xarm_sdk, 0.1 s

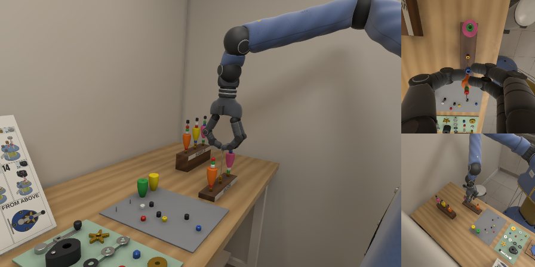R 717 -98 149, -1 0 -100, -88 -48 1, 5, tips 0 -16 159, 15 14 161, -15 11 160. Base. Camera 43 453 393, 81 -55 -22, -54 -84 7
arm.set_servo_cartesian([716.9, -98.3, 148.7, 179.5, 0.2, -61.4])
arm.set_gripper_position(30)
arm.move_thumb(0.0, -15.7, 158.7)
arm.move_index(15.2, 13.9, 160.7)
arm.move_middle(-15.2, 10.5, 159.6)
base.move(0.0, 0.0, 0.0)

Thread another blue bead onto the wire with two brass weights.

arm.set_servo_cartesian([716.4, -97.7, 126.5, 179.6, 0.2, -61.4])
arm.set_gripper_position(24)
arm.move_thumb(0.0, -15.4, 157.6)
arm.move_index(15.2, 13.0, 160.5)
arm.move_middle(-15.2, 11.1, 160.0)
base.move(-0.1, 0.1, 0.0)
